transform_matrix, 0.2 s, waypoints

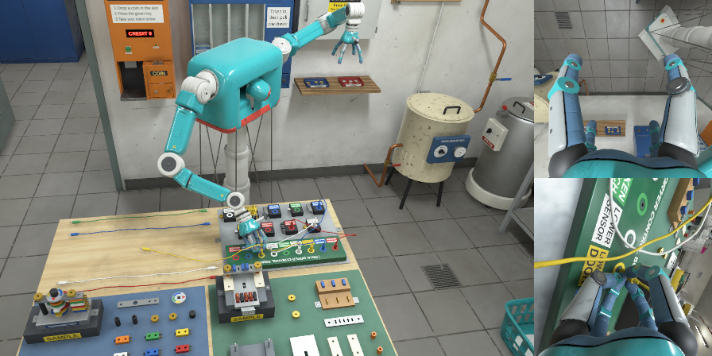R 482 -452 50, 71 -18 -69, 29 -81 51, 2, tips 0 -2 120, 13 0 121, 0 13 121, -5 0 122. L 326 426 533, 0 0 -100, 0 -100 0, 126, tips 0 73 123, 73 0 123, 0 -73 123, -73 0 123. Base. Camera 1132 -1393 1267, -45 66 -60, 81 59 4
right matrix: 0.647 0.289 0.705 0.482 0.559 -0.810 -0.180 -0.452 0.519 0.511 -0.686 0.050; gripper: 0.002; thumb: 0.000 -0.002 0.120; index: 0.013 0.000 0.121; middle: 0.000 0.013 0.121; ring: -0.005 0.000 0.122
left matrix: 1.000 0.000 0.000 0.326 0.000 -1.000 0.000 0.426 0.000 0.000 -1.000 0.533; gripper: 0.126; thumb: 0.000 0.073 0.123; index: 0.073 0.000 0.123; middle: 0.000 -0.073 0.123; ring: -0.073 0.000 0.123
base: 0.000 0.000 0.000

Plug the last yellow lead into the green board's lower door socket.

right matrix: 0.651 0.292 0.701 0.481 0.557 -0.811 -0.178 -0.451 0.517 0.506 -0.691 0.039; gripper: 0.000; thumb: 0.000 0.023 0.096; index: -0.025 0.000 0.083; middle: 0.000 -0.025 0.084; ring: 0.035 0.000 0.076
left matrix: 1.000 0.000 0.000 0.327 0.000 -1.000 0.001 0.425 0.000 -0.001 -1.000 0.533
